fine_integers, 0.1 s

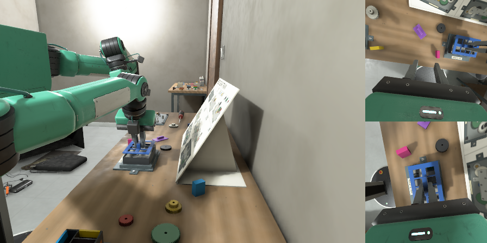R 523 -3 866, -1 39 -92, 100 0 -1, 11. L 435 186 973, 27 -4 -96, 0 -100 4, 43. Base. Camera 696 -688 1124, -5 97 -25, 100 6 2
52295,-252,86589,-19937,-19963,-4021,1104,43546,18593,97277,30715,96,4209,4336,0,0,0

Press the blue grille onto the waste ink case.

52339,-75,86101,-19929,-19950,-4064,0,43552,18551,97286,30716,93,4215,4336,1,-1,3
